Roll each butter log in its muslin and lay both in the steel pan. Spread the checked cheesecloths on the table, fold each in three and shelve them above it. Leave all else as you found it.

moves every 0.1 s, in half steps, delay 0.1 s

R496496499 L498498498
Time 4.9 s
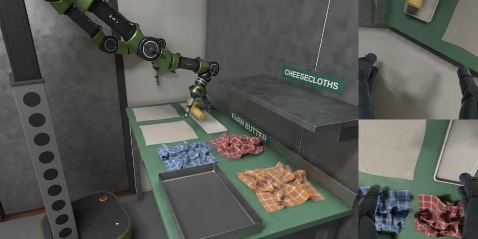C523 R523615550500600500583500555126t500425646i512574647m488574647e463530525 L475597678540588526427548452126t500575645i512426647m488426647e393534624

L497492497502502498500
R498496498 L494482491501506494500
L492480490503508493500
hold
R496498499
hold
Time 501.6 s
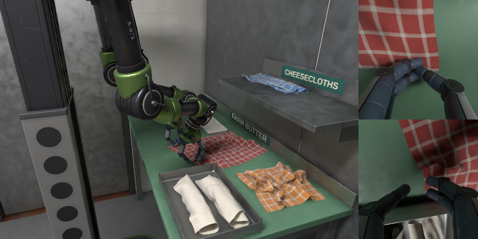C523 R512636470512599508594487530025t500478645i512521647m488521646e472550407 L492643517500600501410500456000t500501643i512499645m488498645e433551501

R507500503497500503500 L487500525
R507498503497500503500i500501500m500501500 L487500525
R506498501496500501500 L487500525
R506498501496500501500t500499500 L487500525500500500500
R506498501496500501500 L485500526
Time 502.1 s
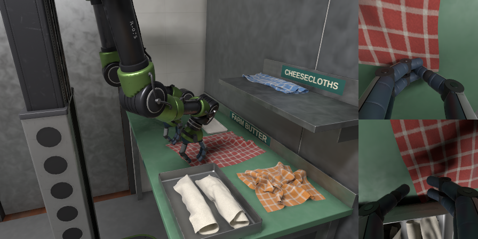C523 R514636471510599505595489530027t500477645i512522647m488522647e474549409 L490643523500600500410500456000t500501643i512499645m488498645e432551501

R507498503 L487500525
R504500501497500503500 L488500521
L491500516
L494500510
hold
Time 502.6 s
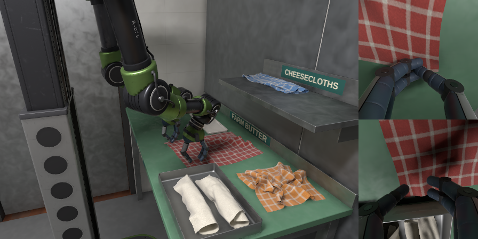C523 R515636471508600503595491531028t500477646i512522647m488522647e476549412 L487643528500600500410500456000t500501643i512499645m488498645e432551502

hold
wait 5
L498490498
L498482498t500485491i500513493m500513493
L496476499t500491495i500508496m500508496
L495478497t500500499i500499499m500500499
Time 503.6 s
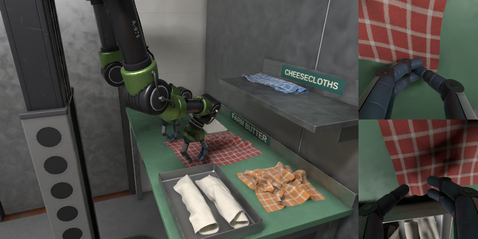C523 R515636471508600503595491531028t500477646i512522647m488522647e476549412 L487642528500600500410500456000t500501643i512499645m488498645e432551501

L493482497502500498500t500515502i500485501m500486501
L495486497501500496500t500508502i500493501m500493501
L495488497501500496500t500514502i500487501m500487501
L495488497501500496500t500513501i500487501m500487501
Li500489500
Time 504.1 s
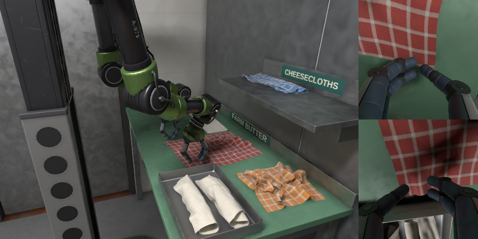C523 R515636471508600503595491531028t500477646i512522647m488522647e476549412 L486638528502600501410502456006t500512645i512489646m488489646e428551500

hold
hold
hold
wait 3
R498504492 L499502496500502500500
R495508487498500502500 L498504492500504500500
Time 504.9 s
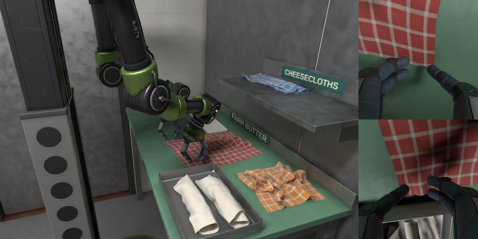C523 R515636471508600503595491531028t500477646i512522647m488522647e476549412 L486638528503600501410503456029t500524645i512478646m488477647e427551499

R494512481497500505500 L498508490500506502500
R492512481497500507500 L500508490500506502500
R492514481497500507500 L500508490500506502500
R492514481497500507500 L500508490500506500500
R494516483499500506500 L498510492498506502500
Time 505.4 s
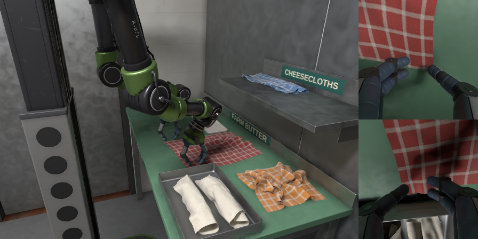C523 R514639468505600502595495531028t500477646i512522647m488522647e476549412 L486639526502600501409502459029t500524645i512478646m488477647e428551499

R495516487499500506500 L499514494
R496518491 L499518496498504502500
R499520496499500504500 L499520496498502502500
hold
L500506498
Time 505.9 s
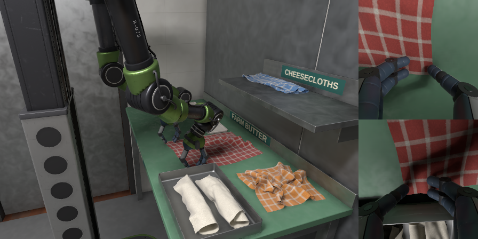C523 R513642466501600501595499531028t500477646i512522647m488522647e478548413 L486643525500600500407500462029t500524645i512478646m488477647e430551500

R498504498
hold
hold
Rt500502500i500498500m500498500 Lt500497500i500502500m500502500
Rt500508497i500493498m500494498 Lt500492497i500506498m500506498
Rt500514495i500489497m500490497 Lt500486495i500511497m500511497
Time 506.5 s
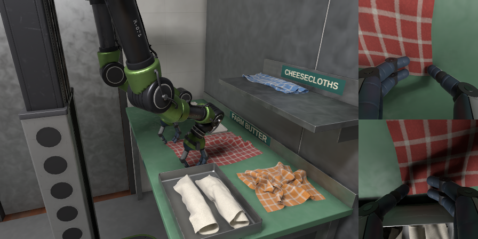C523 R513643466500600500595500531028t500477645i512522647m488522646e479548414 L486643525500600500407500463028t500523645i512478646m488478646e430551501

Rt500513496i500490497m500490497 Lt500488496i500510497m500510497
Rt500507499i500494499m500494499 Lt500494499i500506499m500506499
Rt500490504i500507503m500507503 Lt500500501i500501500m500502500
Rt500490504i500507503m500507503 Lt500503502i500499501m500499501
Rt500492503 Lt500503502i500498502m500499502
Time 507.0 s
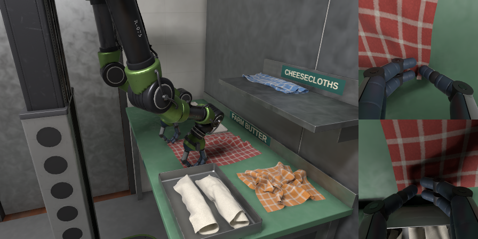C523 R513643466500600501595500531006t500489642i512512644m488513644e479548413 L486644525500600500407500462005t500510642i512488644m488488644e430551501

Rt500495502i500505502m500505502 Lt500503502i500498502m500498502
Ri500503501m500503501 Lt500501501i500499501m500499501
Rt500502500i500498500m500498500 Lm500500501
Rt500508497i500493498m500493498 Lt500500501m500499501
Rt500511496i500490497m500491497 Lt500501501
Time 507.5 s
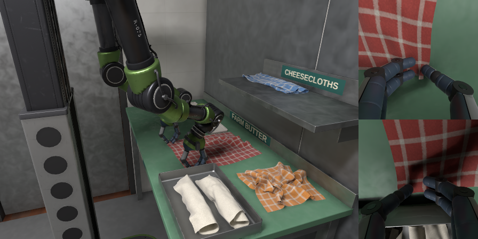C523 R513643466500600501595500531014t500484644i512515646m488516646e479548413 L486643525500600500407500462009t500513644i512487645m488488645e430551501

Rt500512495i500490496m500490497 Lt500500501m500499500
Rt500510496i500491497m500491497 Lt500496499i500503500m500502500
Rt500505499i500495499m500495499 Lt500495498i500504499m500503499
Rt500491506i500507504m500506504 Lt500491496i500508498m500507498
Rt500493504i500505503m500504503 Lt500489495i500510497m500509497
